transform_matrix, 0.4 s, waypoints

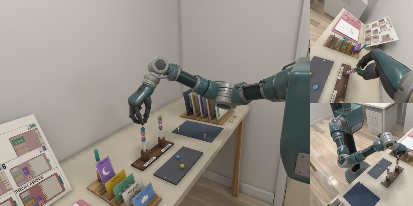R 569 -17 179, 2 0 -100, 25 97 0, 4, tips 14 36 124, 24 53 126, 6 57 125, -10 42 56, -22 41 51. Base. Camera 91 488 480, 60 -74 -32, -79 -61 -8
matrix: -0.969 0.247 0.016 0.569 0.247 0.969 -0.004 -0.017 -0.017 0.000 -1.000 0.179; gripper: 0.004; thumb: 0.014 0.036 0.124; index: 0.024 0.053 0.126; middle: 0.006 0.057 0.125; ring: -0.010 0.042 0.056; little: -0.022 0.041 0.051
base: 0.000 0.000 0.000

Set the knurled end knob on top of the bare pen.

matrix: -0.969 0.247 0.017 0.568 0.247 0.969 -0.004 -0.017 -0.017 0.000 -1.000 0.171; gripper: 0.000; thumb: 0.016 0.051 0.120; index: 0.022 0.047 0.123; middle: 0.005 0.050 0.121; little: -0.021 0.041 0.051
